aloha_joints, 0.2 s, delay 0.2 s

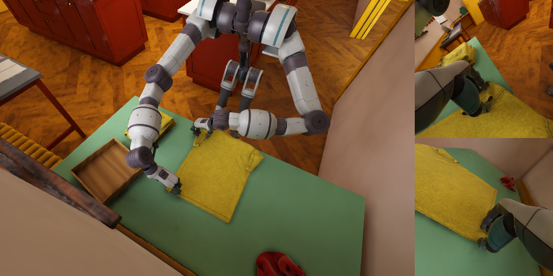R joints 90 11 -69 43 97 -68 -69, 880 35 21, 1 1 -100, 0 100 1, 25, tips 22 35 153, 30 80 155, 6 81 154. L joints 72 45 -71 117 77 -59 -27, 523 13 25, 0 0 -100, 0 100 0, 36, tips 22 -30 153, 30 -86 155, 6 -86 155. Torso joints 486. Base. Camera 1131 350 974, -51 -26 -82, -48 88 2
[1.250, 0.777, -1.236, 2.039, 1.336, -1.029, -0.477, 0.30, 0.022, -0.030, 0.153, 0.030, -0.086, 0.155, 0.006, -0.086, 0.155, 1.563, 0.185, -1.197, 0.744, 1.699, -1.187, -1.210, 0.21, 0.022, 0.035, 0.153, 0.030, 0.080, 0.155, 0.006, 0.081, 0.154, 0.486, 0.000, 0.000, 0.000]

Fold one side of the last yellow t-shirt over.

[1.251, 0.776, -1.236, 2.038, 1.337, -1.030, -0.478, 0.31, 0.022, -0.029, 0.153, 0.030, -0.086, 0.155, 0.006, -0.086, 0.154, 1.565, 0.172, -1.198, 0.728, 1.694, -1.187, -1.211, 0.11, 0.022, 0.042, 0.153, 0.030, 0.073, 0.155, 0.006, 0.073, 0.154, 0.486, 0.000, 0.000, 0.000]
